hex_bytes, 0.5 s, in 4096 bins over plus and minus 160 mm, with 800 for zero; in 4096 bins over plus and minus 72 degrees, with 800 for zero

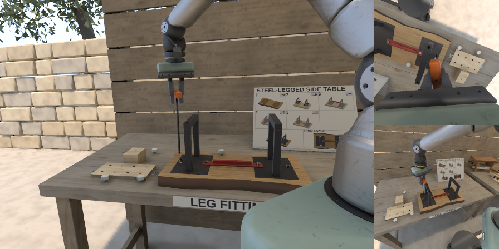R -38 90 774, -1 100 0, -98 -1 -22, 19. Camera 355, -1 22 98, 100 4 0

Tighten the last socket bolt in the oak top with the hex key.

6BD7A69277FF8065B0FFF
